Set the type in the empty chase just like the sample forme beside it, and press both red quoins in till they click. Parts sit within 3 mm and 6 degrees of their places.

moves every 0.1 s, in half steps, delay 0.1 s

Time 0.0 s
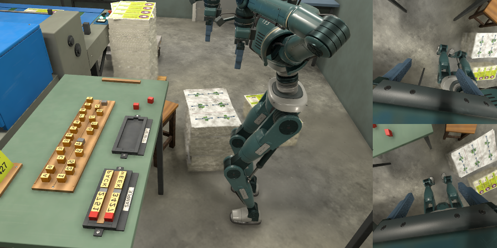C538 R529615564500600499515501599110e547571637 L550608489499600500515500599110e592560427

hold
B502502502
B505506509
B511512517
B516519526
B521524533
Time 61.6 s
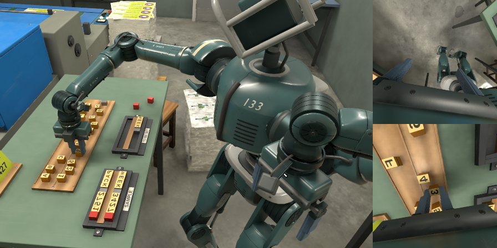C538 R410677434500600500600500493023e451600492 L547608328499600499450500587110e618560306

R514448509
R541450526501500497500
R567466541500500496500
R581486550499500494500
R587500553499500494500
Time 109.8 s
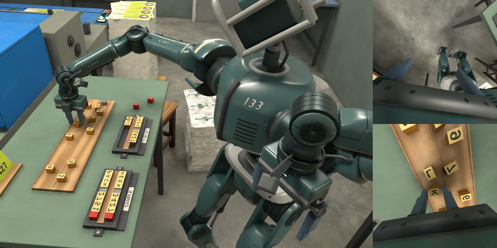C538 R395677475500600500599500483035e460598506 L547608328499600499450500587110e618560306

hold
hold
hold
hold
R500486500
R499464498
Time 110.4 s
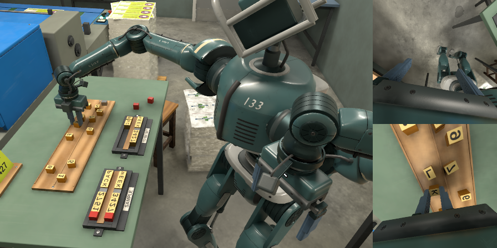C538 R395677475500600500599500483023e460598506 L547608328499600499450500587110e618560306

R514450497500498500500
R543448495501496502500
R570462495500496504500
R587486492500496504500
R596502492500496504500
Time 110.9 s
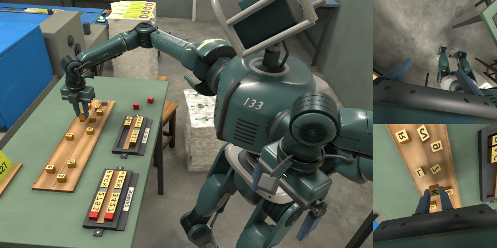C538 R408666474497600500599503486023e470597517 L547608328499600499450500587110e618560306

R597504491500494504500
R599504490500494504500
R599506490500494504500
R597508491500494504500
R593512491499494503500e560524527
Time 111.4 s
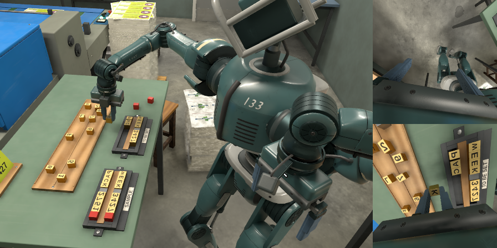C538 R432667472491600501599509491023e484601527 L547608328499600499450500587110e618560306

R573520493499496503500
R540532495
R515532499
R504516500
hold
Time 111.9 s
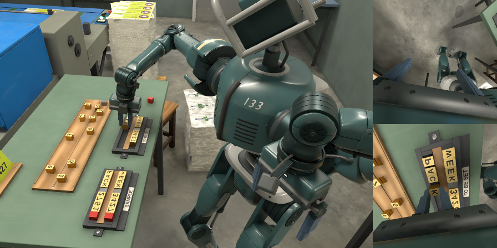C538 R445674471490599500599510493023e493605531 L546608328499600499450500587110e618560306

hold
hold
R499508503
R499514507
R501512506
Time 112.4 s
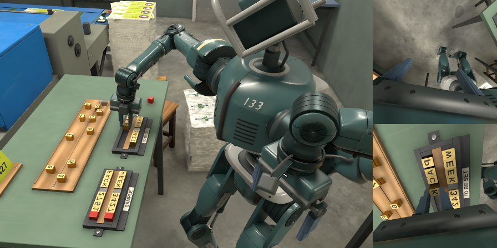C538 R445675471490599500599510493023e493604531 L547608328499600499450500587110e618560306

R505508504499498498500
R502510504499498489500
R497512504499500480500
R497512504499500485500
R497508504
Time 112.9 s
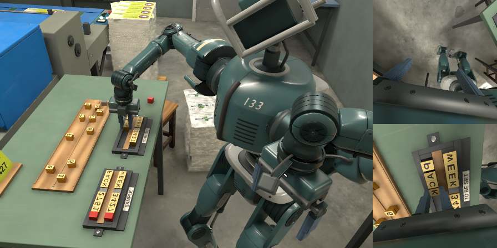C538 R445678472499600499600501494023e491604531 L546608328499600499450500587110e618560306

hold
hold
hold
R500502500500500500510
R500502500500500500509
hold
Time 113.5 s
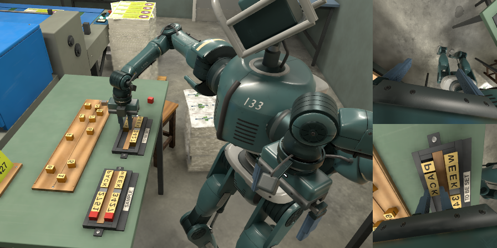C538 R445678473500600499600500494023e490604530 L547608328499600499450500587110e618560306

hold
R500494500
R497472504
R489452513500500500512
R468460542
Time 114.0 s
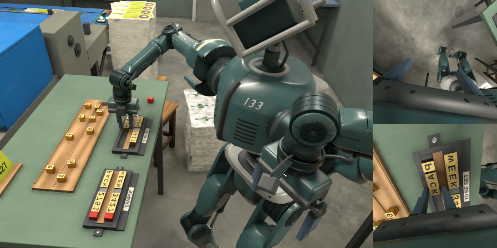C538 R445676473500600499600500494032e491604531 L546608328499600499450500587110e618560306

R447478571502498499500
R437492586502496499500e507510501
R435498587500496500500
R435500587500496500500
R434500589503496501500
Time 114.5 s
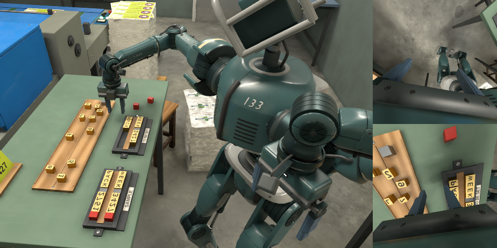C538 R430670493500600499600500496044e493605532 L546608328499600499450500587110e618560306

R435498587503496501500
R438500583503496501500
R451512565
R467522545501498502500
R485516524
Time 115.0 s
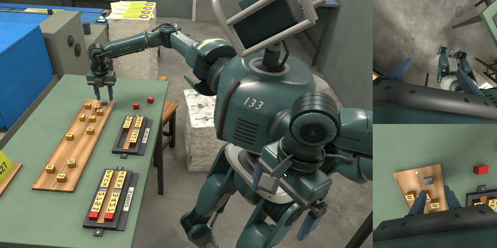C538 R415672514500600500600500499044e486602529 L546608328499600499450500587110e618560306

R495506507
hold
hold
hold
hold
R500514500500500500492
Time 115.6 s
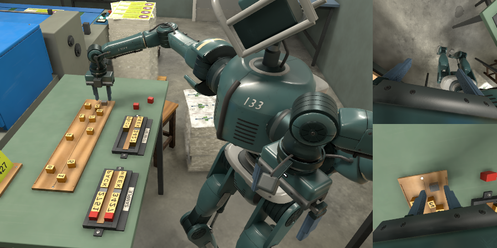C538 R413673516500600500600500500044e486602528 L547608328499600499450500587110e618560306

R497526499500498500500
R497520499
hold
hold
hold
hold
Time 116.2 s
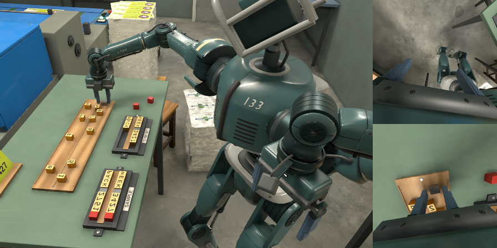C538 R413677515500600500600500501036e484602528 L547608328499600499450500587110e618560306

hold
R500500500500500500478
hold
hold
hold
hold
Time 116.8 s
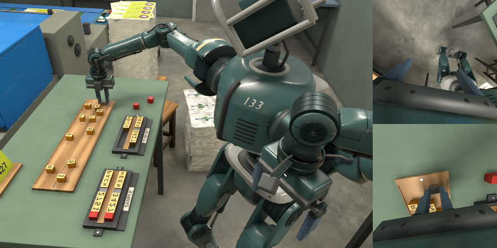C538 R413677515500600500600500501023e485602528 L547608328499600499450500587110e618560306

hold
R500486500
R500458500
R512446480e523510508
R532454449501502502500
R546472425500504504500
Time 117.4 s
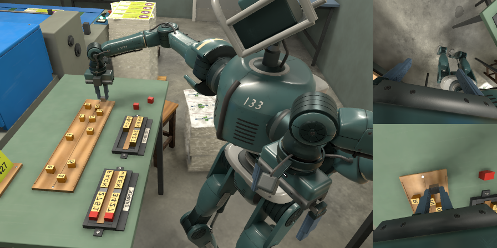C538 R414670514500600500600500501023e487603529 L546608328499600499450500587110e618560306

R556490414500504504500
R559502410498504505500
R559504407498504505500e514506504
R559506407e505508502
R558504408499502503500
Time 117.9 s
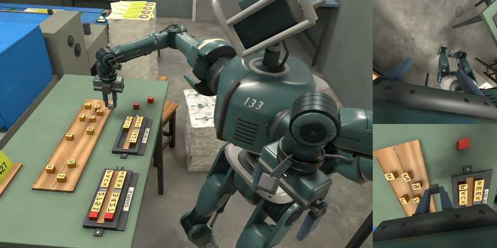C538 R430667489494600501600506497023e494605532 L547608328499600499450500587110e618560306

R558506408498504505500
R557510411498504505500
R546518428500504504500
R529532457
R515532481
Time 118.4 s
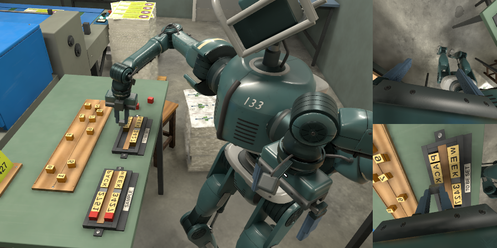C538 R444670467490599501599510494023e488603529 L547608328499600499450500587110e618560306

R503518494
hold
hold
hold
R500506504
R500512509
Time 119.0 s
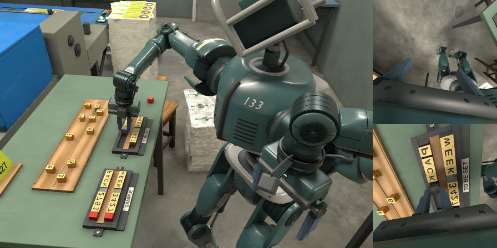C538 R445674466490599501599510494023e487602529 L547608328499600499450500587110e618560306

R502510508
R505506504
R502508504499500489500
R498512505499500480500
R497512504499500485500
